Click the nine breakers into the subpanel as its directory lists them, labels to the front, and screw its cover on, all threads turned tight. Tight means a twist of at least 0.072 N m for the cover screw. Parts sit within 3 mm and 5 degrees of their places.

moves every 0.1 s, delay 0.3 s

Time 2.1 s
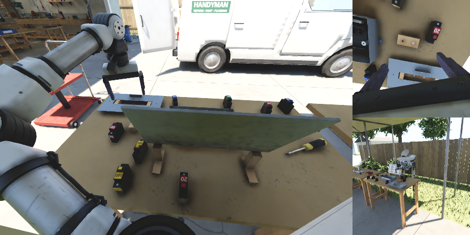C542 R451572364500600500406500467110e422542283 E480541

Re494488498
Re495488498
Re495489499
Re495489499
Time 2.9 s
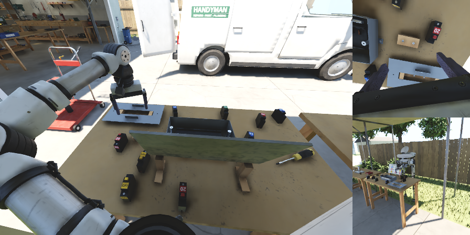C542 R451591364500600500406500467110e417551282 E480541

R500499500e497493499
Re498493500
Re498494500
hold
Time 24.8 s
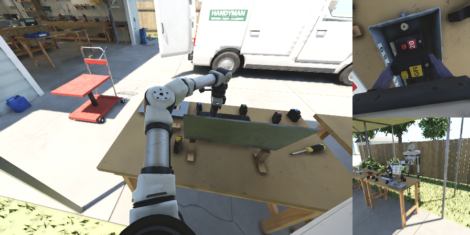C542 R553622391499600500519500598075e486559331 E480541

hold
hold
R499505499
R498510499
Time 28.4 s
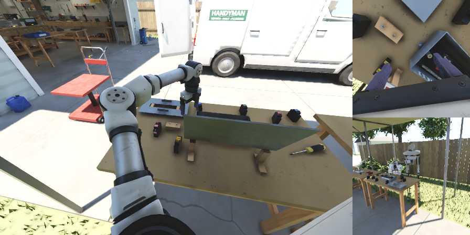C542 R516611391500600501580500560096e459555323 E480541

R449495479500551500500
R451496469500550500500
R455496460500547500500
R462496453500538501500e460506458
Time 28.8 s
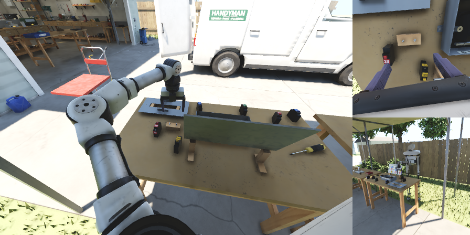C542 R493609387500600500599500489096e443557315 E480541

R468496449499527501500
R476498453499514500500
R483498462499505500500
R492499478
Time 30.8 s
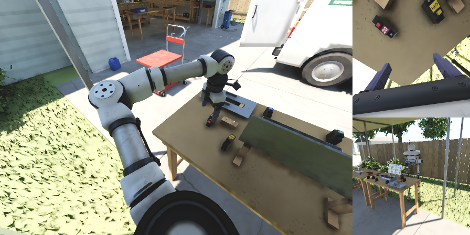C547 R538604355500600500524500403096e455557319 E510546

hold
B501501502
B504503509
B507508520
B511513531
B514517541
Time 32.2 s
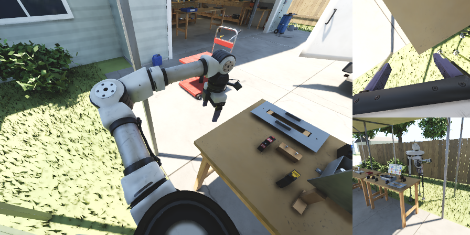C547 R538604355500600500524500403096e461557319 E510546

B526533577
B525531575
B523529570
B522527564
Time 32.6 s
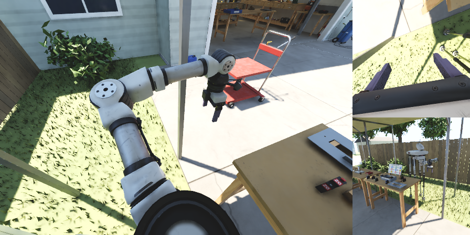C547 R538604355500600500524500403096e461557318 E510546

B520524557
B517520549
B514516540
B510512530
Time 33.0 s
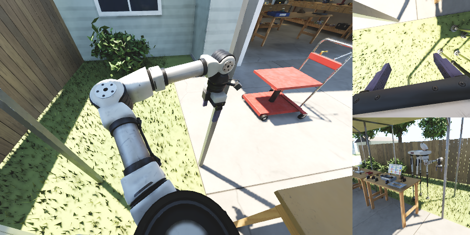C547 R538604355500600500524500403096e460557319 E510546

B507508520
B503504509
B503501502
B507500501
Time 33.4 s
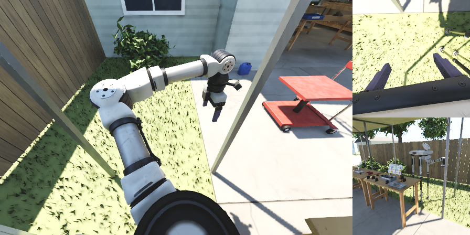C547 R538604355500600500524500403096e457557319 E510546

B514501502
B520503503
B526503504
B532504505
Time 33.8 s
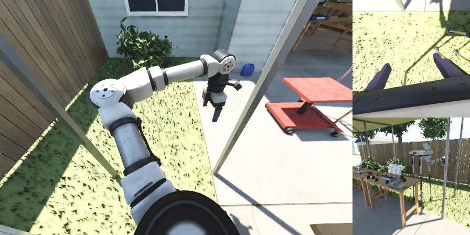C547 R538604356500600500524500403096e456557319 E510546

B538504506
B543505506
B548505507
B553506508
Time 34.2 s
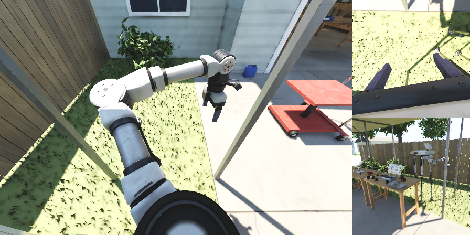C547 R538604355500600500524500403096e456557318 E510546

B557506508
B561506509
B564507510
B567508510
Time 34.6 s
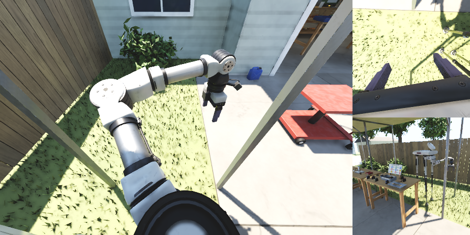C547 R538604355500600500524500403096e456557317 E510546

B569508510
B572508510
B574508511
B575508511
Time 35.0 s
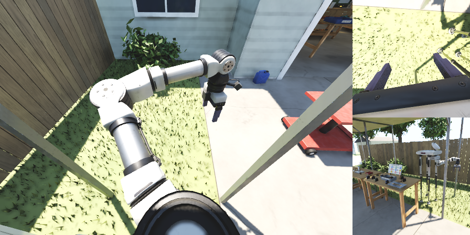C547 R538604355500600500524500403096e456557316 E510546

B575508511
B575509511
B574509511
B573508511
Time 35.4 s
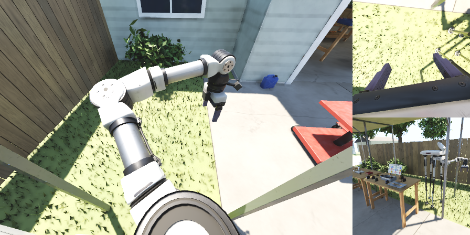C547 R538604355500600500524500403096e456557315 E510546

B572508511
B570508511
B567507510
B564507509
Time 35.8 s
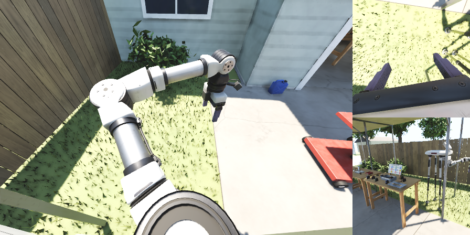C547 R538604355500600500524500403096e456557316 E510546

R500500499 B560507509
B556506508
B552506508
B548505507
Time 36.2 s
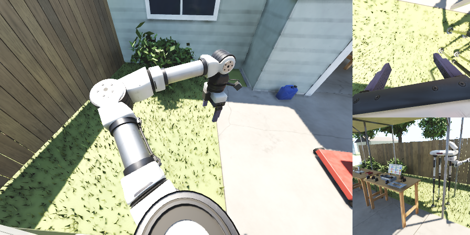C547 R538604355500600500524500403096e456557316 E510546

B543505506
B537504505
B531503505
B525502504
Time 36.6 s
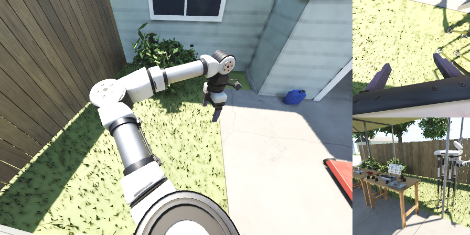C547 R538604355500600500524500403096e456557317 E510546

B519502503
B513502502
B507501501
B503500499
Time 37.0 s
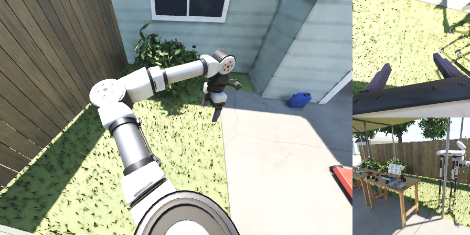C547 R538604355500600500524500403096e456557318 E510546

B504500496
B507500491
B512500486
B516500481
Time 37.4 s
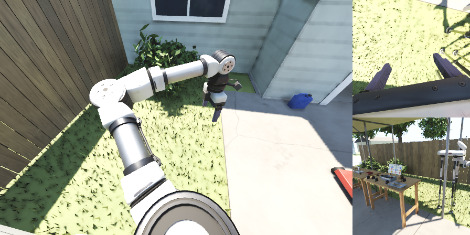C547 R538604355500600500524500403096e455557319 E510546

B520499476
B524499471
B528499466
B531499462
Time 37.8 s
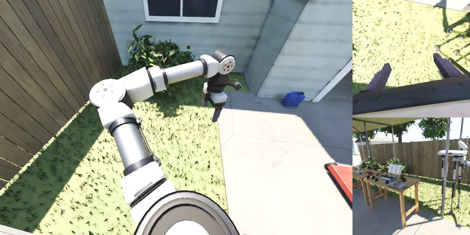C547 R538604355500600500524500403096e454557318 E510546

B534499457
B537499453
B541498449
B545497445
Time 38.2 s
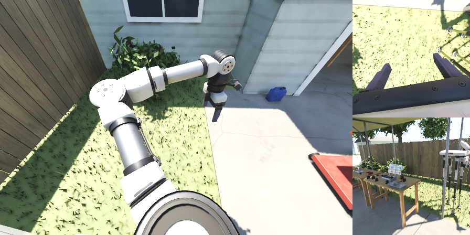C547 R538604355500600500524500403096e453557317 E510546

B548497441
B550497438
B552497435
B555497431
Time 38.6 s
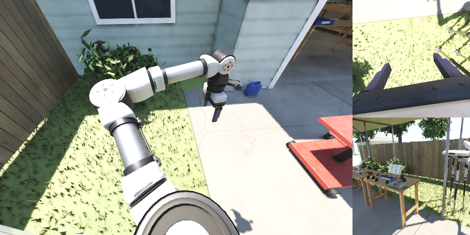C547 R538604355500600500524500403096e452557316 E510546

B558497428
B560496426
B562495424
B564495421
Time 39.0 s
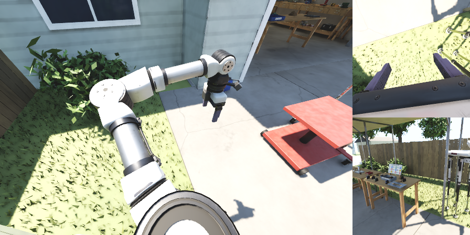C547 R538604355500600500524500403096e452557315 E510546

B565495419
B566495417
B567495416
B568495415
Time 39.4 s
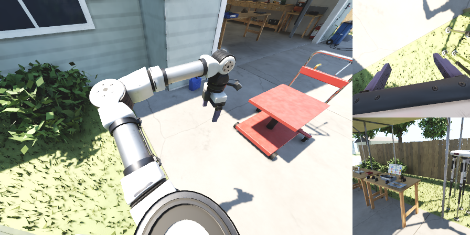C547 R538604355500600500524500403096e451557315 E510546

B569495414
B570494414
B570494414
B569494414
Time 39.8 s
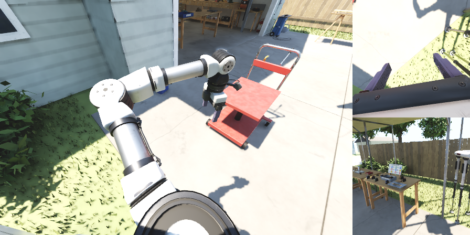C547 R538604355500600500524500403096e451557315 E510546

B569495414
B569495414
B568495415
B567495417
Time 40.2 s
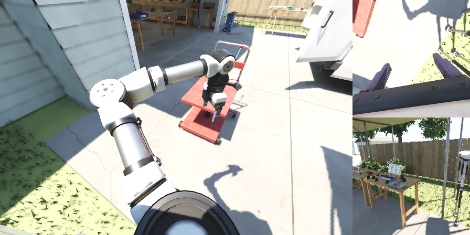C547 R538604355500600500524500403096e451557314 E510546

B565495419
B564495420
B563495422
B561496424
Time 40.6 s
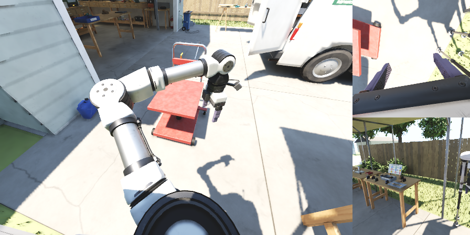C547 R538604355500600500524500403096e451557315 E510546

B558496427
B556496430
B554497433
B552497436
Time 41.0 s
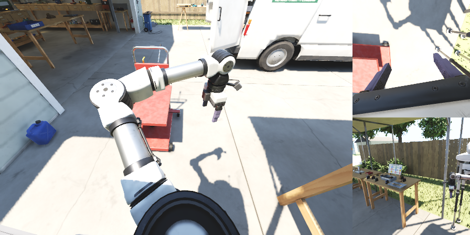C547 R538604355500600500524500403096e452557315 E510546

B549497440
B546498444
B542498447
B539498451
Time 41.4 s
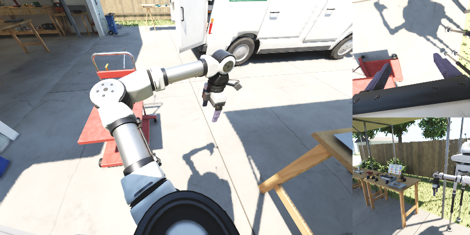C547 R538604355500600500524500403096e452557316 E510546

B536498455
B532499460
B528499464
B525500469
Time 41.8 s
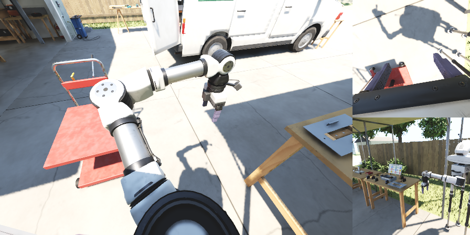C547 R538604355500600500524500403096e453557317 E510546

B521500474
B517500479
B514500483
B510500488
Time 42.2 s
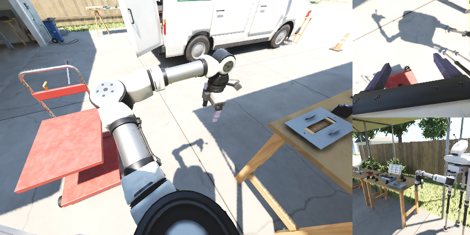C547 R538604355500600500524500403096e454557318 E510546

B505500493
B502500497
B505502496
B511505492
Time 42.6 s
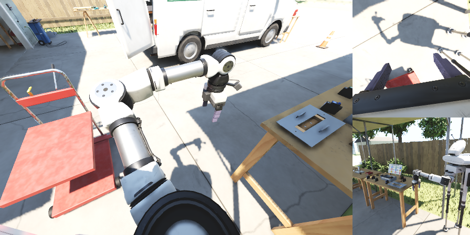C547 R538604355500600500524500403096e455557319 E510546

B519508485
B525511479
B532513474
B538515469
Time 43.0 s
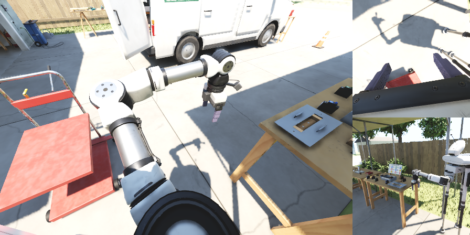C547 R538604355500600500524500403096e455557318 E510546

B544518464
B548520460
B553521456
B557522453
